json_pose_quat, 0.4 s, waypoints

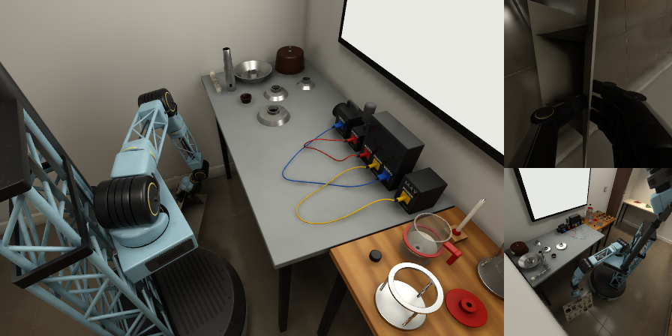R 278 551 247, -42 32 -85, -68 51 53, 0, tips 0 -11 175, 30 9 177, 0 9 177, -30 9 177. Base. Camera 119 -599 1562, 33 61 -72, 84 -54 -6
{"arm": {"position": [0.278, 0.551, 0.247], "rotation": [0.123, 0.430, -0.859, -0.249], "gripper": 0.000, "thumb": [0.000, -0.011, 0.175], "index": [0.030, 0.009, 0.177], "middle": [0.000, 0.009, 0.177], "ring": [-0.030, 0.009, 0.177]}, "base": [0.000, 0.000, 0.000]}

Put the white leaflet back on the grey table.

{"arm": {"position": [0.272, 0.552, 0.303], "rotation": [0.122, 0.430, -0.859, -0.249], "thumb": [0.000, 0.010, 0.163], "index": [0.030, -0.002, 0.172], "middle": [0.000, -0.002, 0.172], "ring": [-0.030, -0.001, 0.172]}}
